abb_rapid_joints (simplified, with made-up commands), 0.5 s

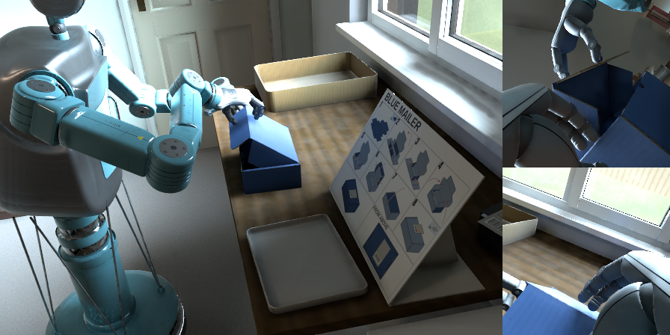R joints 76 25 -75 118 23 -76 92, 528 28 913, 19 43 -88, 97 4 22, 46, tips 15 16 125, 21 77 125, 4 78 125. L joints 28 28 -14 89 -73 56 96, 551 137 823, 38 -62 -68, -16 68 -71, 26, tips 15 -26 124, 21 -67 125, 4 -68 125. Torso joints 218. Base. Camera 483 -1191 1457, 3 86 -50, 99 -10 -10
T_ROB_R: MoveAbsJ [76.2,25.1,-74.6,118.4,23.0,-76.1,91.5], v10, fine, tool0;
T_ROB_R: g_MoveTo 46.3;
T_ROB_R: Set_thumb [15.1,16.1,124.9];
T_ROB_R: Set_index [21.2,77.1,125.1];
T_ROB_R: Set_middle [4.2,77.6,124.9];
T_ROB_L: MoveAbsJ [28.5,28.4,-13.8,89.2,-73.1,56.1,96.1], v10, fine, tool0;
T_ROB_L: g_MoveTo 26.0;
T_ROB_L: Set_thumb [15.0,-26.4,124.1];
T_ROB_L: Set_index [20.9,-66.9,125.5];
T_ROB_L: Set_middle [3.8,-67.8,125.4];
Set_torso [217.7];
Set_base [0.0,0.0,0.0];

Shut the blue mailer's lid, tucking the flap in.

T_ROB_R: MoveAbsJ [74.0,24.8,-76.6,119.4,14.9,-77.1,93.9], v20, fine, tool0;
T_ROB_R: g_MoveTo 45.9;
T_ROB_R: Set_thumb [14.5,16.4,124.7];
T_ROB_R: Set_middle [4.0,77.0,124.8];
T_ROB_L: MoveAbsJ [28.4,27.6,-14.1,87.5,-72.9,56.3,94.4], v20, fine, tool0;
T_ROB_L: g_MoveTo 25.9;
T_ROB_L: Set_thumb [15.3,-27.0,124.3];
T_ROB_L: Set_index [21.0,-67.5,125.6];
T_ROB_L: Set_middle [3.9,-67.0,124.7];
